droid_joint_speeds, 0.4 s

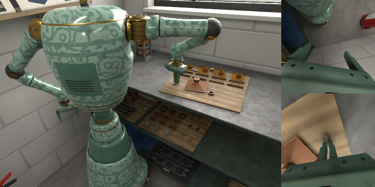R joints 94 87 -131 121 84 -66 93, 276 -421 884, -1 -1 -100, 55 83 -1, 8. L joints -10 52 -55 96 33 -55 104, 131 324 646, 1 1 -100, -56 83 0, 110. Torso joints 402. Base. Camera -817 -393 1497, 82 16 -54, 16 -99 -6

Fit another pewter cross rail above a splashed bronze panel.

[0.11, 0.15, 0.15, 0.12, 0.24, -0.28, -0.21, 1.00, 0.00, 0.00, 0.00, 0.00, 0.00, 0.00, 0.00, 0.00, 0.000, 0.000, 0.000, 0.000]
